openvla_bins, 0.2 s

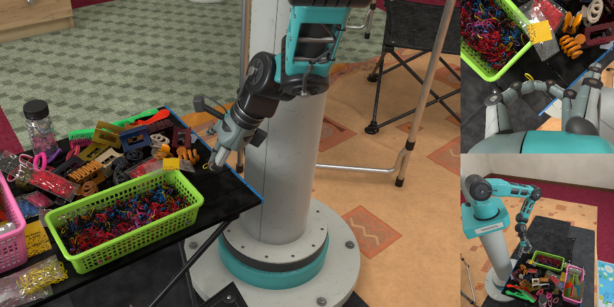R -36 15 1007, -48 63 61, 12 -64 76, 0, tips 0 -11 108, 19 77 116, 0 0 110, -19 74 118. Camera 714, 2 -79 -61

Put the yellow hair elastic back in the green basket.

113 124 111 128 148 146 0 128 128 128 128 128 128 128 128 128 128 128 128
